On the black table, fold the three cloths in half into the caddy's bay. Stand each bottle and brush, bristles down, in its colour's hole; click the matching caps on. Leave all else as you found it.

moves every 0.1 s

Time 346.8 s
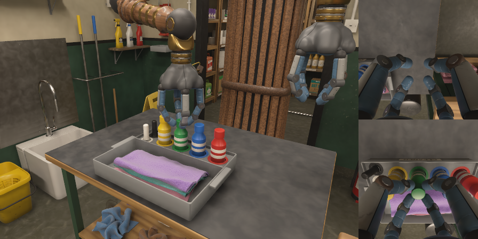C522 R504569431500600500519500402028t500476677i524500678m500524678r476499678e448477517 L591541408500600500598500519040t500530679i530500679m500470678r470500679e694467426

Rt500493501i508500500m500508500r492500500
Rt500495501m500506501r494501501
Ri503500501
hold
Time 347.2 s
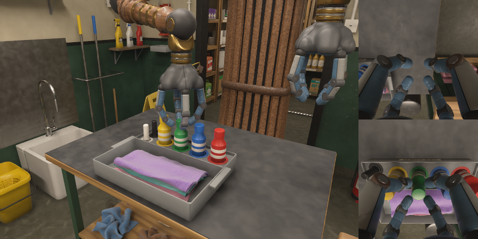C522 R504569431500600500519500402041t500470678i531500679m500531679r469500679e448477517 L591541408500600500598500519040t500530679i530500679m500470678r470500679e694467426

hold
R500494501t500494500i506500500m500506500r494500500e500495497
R500487501t500488500i511500500m500511500r489500500e498492497
R500480502t500484500i516500500m500516500r484500500e497490498
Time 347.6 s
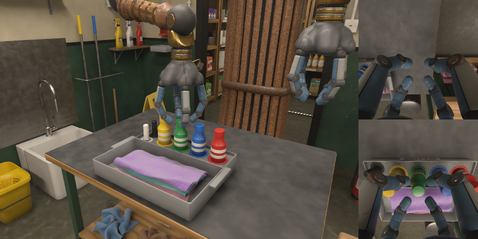C522 R504565431500600500519500402057t500461679i538500679m500538679r462500679e447475517 L591542408500600500598500519040t500530679i530500679m500470678r470500679e694467426

R500476502t500486500i514500500m500514500r486500500e496489498
R500472502e496487498
R501471503e496488498
R500469504m500502500e495486499
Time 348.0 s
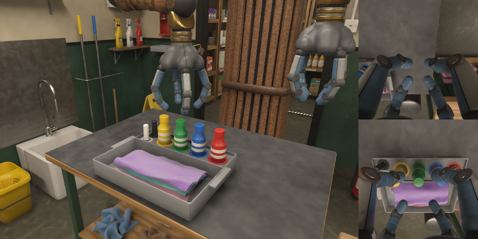C522 R504553431500600500519500402079t500450679i549500679m500549679r451500679e445470517 L591541408500600500598500519040t500530679i530500679m500470678r470500679e694467426

R501469506e495486499
R501468506e495485499
R500469507e495486500
R500474506e497489499
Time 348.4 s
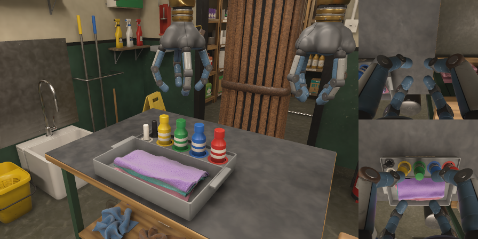C522 R504540433500600499519499402080t500450679i549500679m500550679r451500679e442463517 L591541408500600500598500519040t500530679i530500679m500470678r470500679e694467426

R500481505e498492499
R501490503
hold
hold
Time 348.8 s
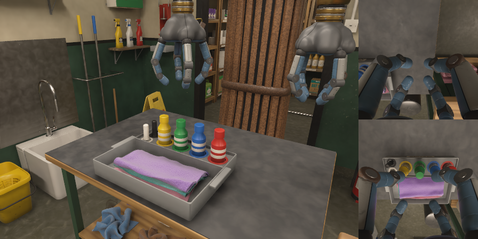C522 R504536434500600500519500402080t500450679i549500679m500550679r451500679e441461517 L591541408500600500598500519040t500530679i530500679m500470678r470500679e694467426

hold
R495499509t500497500i503500500m500503500r497500500 Lt500503500i503500499m500497500r497500500
R489499518t500495500i505500500m500505500r495500500 Lt500509500i509500499m500491500r491500500
R483498527r495500500 Lt500514500i514500499m500486500r486500500
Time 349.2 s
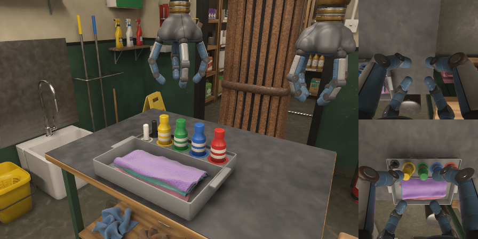C522 R501536439500600500519500402087t500446679i553500679m500553679r447500679e439461521 L591541408500600500598500519051t500536679i535500678m500465678r465500679e694467426

R480498533e482499530 Lt500516500i517500500m500483500r483500500
R478498536e482498533 Lt500516500i517500500m500482500r482500500
R478498536e483499535
R478498536e485499535
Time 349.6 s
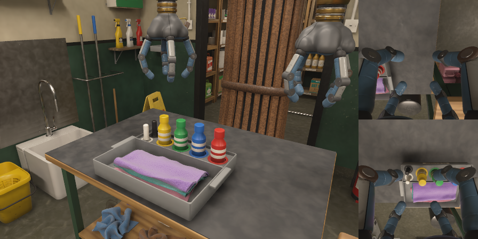C522 R492535454500600499519499402090t500445679i554500679m500555679r445500679e431461536 L591541409500600500598500519087t500554679i553500678m500447678r446500679e694467426

R478498536e486499536
R478498536e487497537
R478499536
R478498536
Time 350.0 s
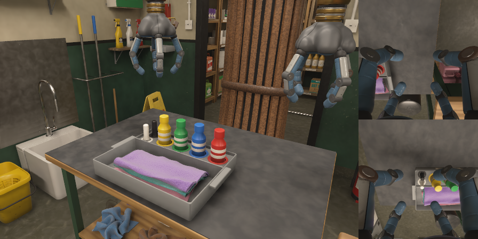C522 R482535469500600499519499402090t500445679i554500679m500555679r445500679e424460554 L591541408500600500598500519090t500554679i554500678m500445678r445500679e694467426

R478498536
R478498536
R479499536e495493539
R479499535e496492540
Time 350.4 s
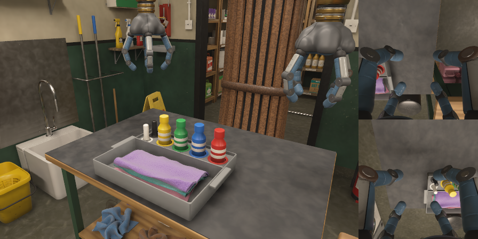C522 R472534484500600499519499402090t500445679i554500679m500555679r445500679e421459573 L591541409500600500598500519090t500554679i554500678m500445678r445500679e694467426

R479498534e498493540
R483498528
R488499520
R494499511
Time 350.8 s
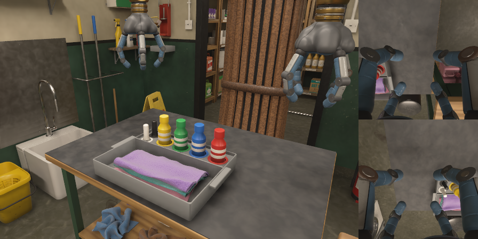C522 R465534495500600499519499402090t500445679i554500679m500555679r445500679e421457589 L591541409500600500598500519090t500554679i554500678m500445678r445500679e694467426

hold
hold
hold
hold
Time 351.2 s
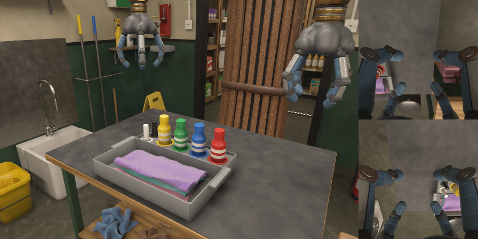C522 R465534495500600500519500402090t500445679i554500679m500555679r445500679e421456589 L591541408500600500598500519090t500554679i554500678m500445678r445500679e693467426

hold
hold
hold
hold
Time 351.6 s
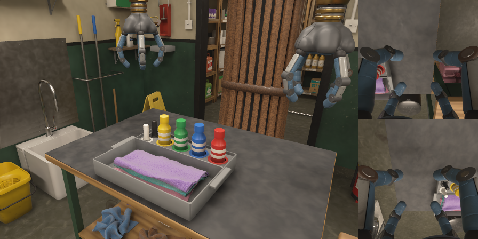C522 R465534495500600500519500402090t500445679i554500679m500555679r445500679e421456589 L591541409500600500598500519090t500554679i554500678m500445678r445500679e693467426

hold
hold
hold
hold
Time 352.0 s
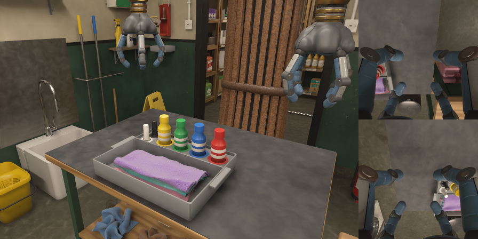C522 R465534495500600500519500402090t500445679i554500679m500555679r445500679e421456589 L591541409500600500598500519090t500554679i554500678m500445678r445500679e693467426

done
